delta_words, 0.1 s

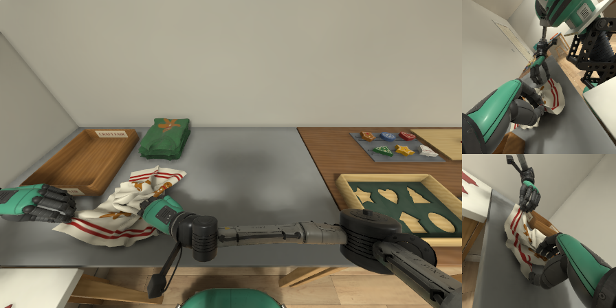R -218 452 182, -41 88 23, -76 -47 45, 47, tips 15 17 124, 21 79 125, 4 79 125, -13 80 121, -27 82 109. L -443 409 171, 43 90 4, -90 43 -7, 0, tips 16 -46 121, 20 -57 125, 4 -56 124, -13 -52 122, -28 -54 109. Base. Head 0 36. Camera 481, 0 70 71, 100 0 0

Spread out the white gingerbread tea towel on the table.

R down 4 tipaway 0 open 11t500490500i500500500m500500500r500500500l500500500 L right 0 open 1t502485493i500513495m500504498r500500500l500500500 B500500500
